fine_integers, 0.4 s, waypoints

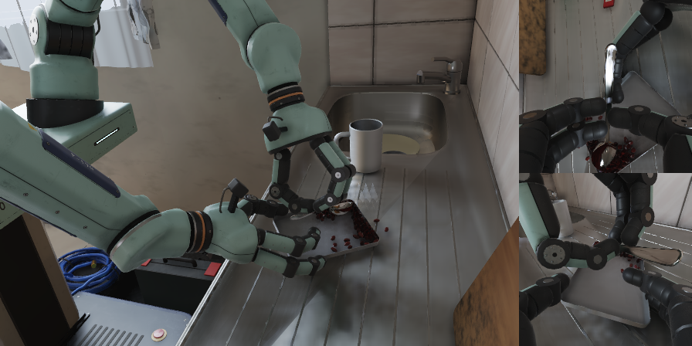R 696 -39 41, 59 70 -40, 71 -69 -14, 86, tips 0 -59 176, 15 31 176, -15 67 177. L 737 -30 80, 34 -38 -86, -92 4 -38, 0, tips 0 14 159, 15 -8 160, -15 -8 160. Camera 865 -605 469, -32 82 -47, 94 31 -11
69609,-3870,4124,-21208,-7826,-12846,8599,0,-5947,17624,1517,3138,17568,-1517,6667,17732,73679,-3006,7960,-20067,22680,-8351,0,0,1365,15878,1517,-771,15970,-1517,-841,15972

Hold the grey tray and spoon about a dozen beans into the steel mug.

69632,-3922,4126,-21222,-7774,-12833,7058,0,-3669,17440,1517,3150,17564,-1517,2807,17520,73913,-3248,7800,-20415,23738,-6226,48,0,972,15602,1517,-750,16038,-1517,-441,15772
